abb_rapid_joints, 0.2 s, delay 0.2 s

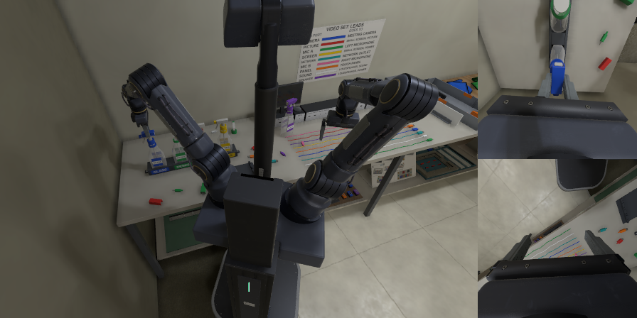R joints -3 -1 1 118 -22 66 13, 332 -251 319, 0 0 -100, 0 100 0, 110. L joints 63 18 8 83 -16 63 68, 285 615 254, 0 0 -100, -88 -48 0, 22. Torso joints 578. Base. Camera -536 -69 970, 70 20 -69, 24 -97 -3
T_ROB_R: MoveAbsJ [-2.7,-1.2,1.2,118.0,-22.0,66.2,13.4], vmax, fine, tool0;
T_ROB_R: g_MoveTo 110.0;
T_ROB_L: MoveAbsJ [62.7,18.3,7.8,82.9,-15.5,63.1,68.1], vmax, fine, tool0;
T_ROB_L: g_MoveTo 22.1;
Set_torso [577.6];
Set_base [0.0,0.0,0.0];

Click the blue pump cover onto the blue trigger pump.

T_ROB_R: MoveAbsJ [-2.8,-1.1,1.2,117.9,-22.0,66.3,13.5], vmax, fine, tool0;
T_ROB_L: MoveAbsJ [62.8,19.7,7.4,84.0,-15.8,60.4,68.2], vmax, fine, tool0;
T_ROB_L: g_MoveTo 13.1;
